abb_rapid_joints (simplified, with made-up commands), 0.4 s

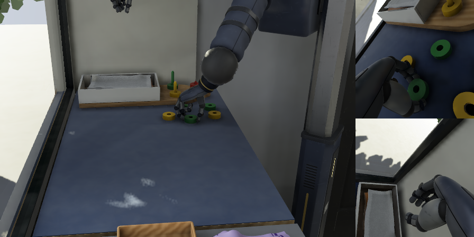R joints 93 -17 -84 49 57 -77 61, 623 195 1293, 0 0 -100, 99 13 0, 20, tips 15 29 124, 21 64 125, 4 65 125, -13 65 121, -28 66 109. L joints -7 57 -56 129 -17 -71 89, 292 235 951, 0 0 -100, -98 -21 0, 39, tips 15 -20 124, 24 -73 125, 7 -74 125, -10 -40 64, -21 -39 58. Torso joints 935. Base. Camera -416 1414 1544, 50 -77 -40, -84 -55 1
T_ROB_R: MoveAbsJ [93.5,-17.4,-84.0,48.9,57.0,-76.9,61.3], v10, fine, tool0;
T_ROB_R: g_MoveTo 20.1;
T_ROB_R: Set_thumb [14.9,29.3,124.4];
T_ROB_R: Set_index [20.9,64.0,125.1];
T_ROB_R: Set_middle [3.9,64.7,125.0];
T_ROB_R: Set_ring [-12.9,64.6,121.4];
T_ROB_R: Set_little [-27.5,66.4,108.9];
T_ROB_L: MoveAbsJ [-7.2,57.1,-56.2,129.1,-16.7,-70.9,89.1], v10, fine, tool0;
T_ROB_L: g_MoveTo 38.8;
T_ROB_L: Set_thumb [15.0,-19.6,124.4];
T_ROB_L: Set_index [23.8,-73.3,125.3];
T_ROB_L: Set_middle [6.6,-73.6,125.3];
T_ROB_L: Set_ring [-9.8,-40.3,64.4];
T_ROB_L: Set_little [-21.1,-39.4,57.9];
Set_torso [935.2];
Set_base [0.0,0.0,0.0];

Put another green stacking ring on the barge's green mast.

T_ROB_R: g_MoveTo 19.9;
T_ROB_R: Set_thumb [15.0,29.0,124.4];
T_ROB_R: Set_index [21.0,64.3,124.9];
T_ROB_R: Set_middle [3.9,64.6,125.1];
T_ROB_R: Set_ring [-13.0,64.7,121.4];
T_ROB_R: Set_little [-27.5,66.5,108.9];
T_ROB_L: MoveAbsJ [-7.2,57.4,-56.0,129.8,-16.3,-71.4,88.9], v10, fine, tool0;
T_ROB_L: g_MoveTo 23.8;
T_ROB_L: Set_thumb [15.8,-22.7,124.3];
T_ROB_L: Set_index [24.0,-71.0,125.0];
T_ROB_L: Set_middle [6.6,-71.4,125.2];
T_ROB_L: Set_ring [-9.7,-41.3,60.3];
T_ROB_L: Set_little [-21.2,-40.4,54.4];
